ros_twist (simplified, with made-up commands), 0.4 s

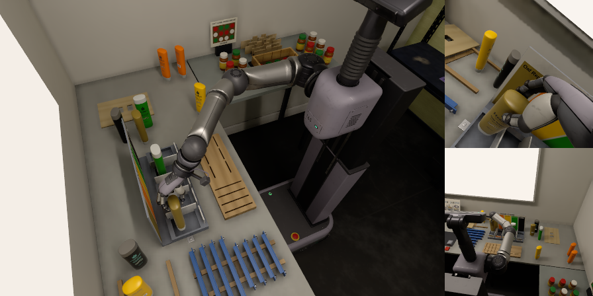R 662 77 173, 0 27 -96, 100 0 0, 28, tips 14 20 104, 20 60 105, 6 60 105, -8 37 46. Base. Camera 677 472 955, -24 -55 -80, -92 39 1

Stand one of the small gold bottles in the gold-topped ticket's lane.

twist: {linear: {x: 0.005, y: -0.005, z: -0.029}, angular: {x: -0.02, y: 0.00, z: 0.00}}
gripper: {position: 0.013}
thumb: {thumb_x: 0.000, thumb_y: 0.000, thumb_z: 0.000}
index: {index_x: 0.000, index_y: 0.000, index_z: 0.000}
middle: {middle_x: 0.000, middle_y: 0.000, middle_z: 0.000}
ring: {ring_x: 0.000, ring_y: 0.000, ring_z: 0.000}
cmd_vel: {linear: {x: 0.000, y: 0.000}, angular: {z: 0.000}}
